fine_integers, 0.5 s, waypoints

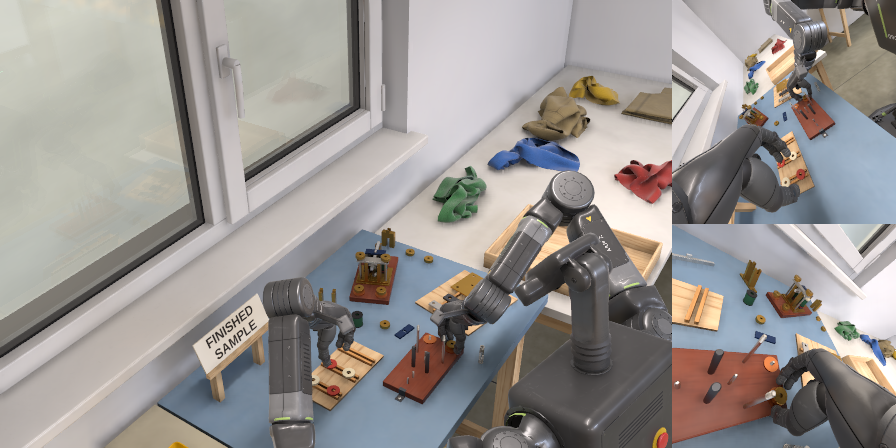R 420 -61 35, 1 0 -100, 92 -38 1, 28, tips 13 24 124, 24 67 125, 6 68 125, -10 40 60, -22 40 54. L 452 256 190, 0 0 -100, -25 97 0, 39, tips 15 -20 125, 24 -74 125, 7 -74 126, -10 -40 66, -22 -39 59. Base. Camera -361 931 1167, 64 -54 -54, -67 -75 -4
42039,-6081,3481,26083,17426,137,2836,1286,2433,12398,2385,6736,12537,643,6800,12466,-985,4043,5962,-2195,4041,5360,45163,25552,19043,4002,-31138,26,3906,1509,-1992,12487,2379,-7375,12549,658,-7421,12563,-979,-4023,6575,-2162,-3909,5934,0,0,0

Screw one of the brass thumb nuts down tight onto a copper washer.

41937,-6188,3438,20693,23641,25,1921,1503,2955,12402,2377,6239,12538,644,6414,12468,-985,4062,6609,-2132,3896,5982,45139,25458,19082,3998,-31143,10,3924,1494,-1994,12498,2376,-7380,12547,655,-7426,12559,-982,-4012,6518,-2153,-3926,5954,-4,-6,-1
